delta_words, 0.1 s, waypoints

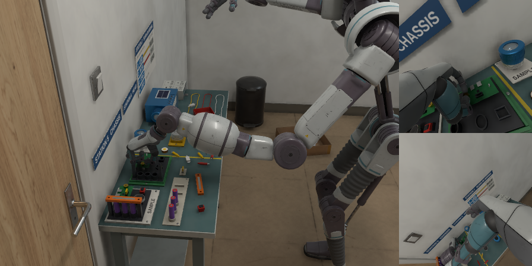R 71 434 1590, -53 51 -67, -62 30 72, 119, tips 21 -14 152, 30 130 154, 6 130 155. L -234 971 1341, -1 100 -1, 100 1 -3, 2, tips 27 -42 133, 31 -73 136, 9 -55 80. Base. Camera 1807, 0 52 85, 100 1 0

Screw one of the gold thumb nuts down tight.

R left 1 tipaway 0 L down 4 away 1 cw 14 tipright 1 close 2t500481490i498518489m500500499 B500500500
